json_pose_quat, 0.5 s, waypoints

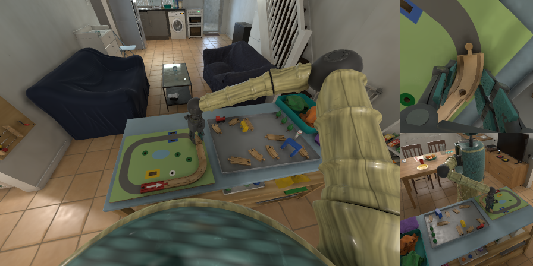R 653 72 46, 0 0 -100, 59 -81 0, 43. Base. Camera 129 7 662, 68 6 -73, 9 -100 0
{"arm": {"position": [0.653, 0.072, 0.046], "rotation": [0.001, -0.951, -0.310, 0.001], "gripper": 0.043}, "base": [0.000, 0.000, 0.000]}

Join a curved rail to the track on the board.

{"arm": {"position": [0.654, 0.071, 0.035], "gripper": 0.033}}
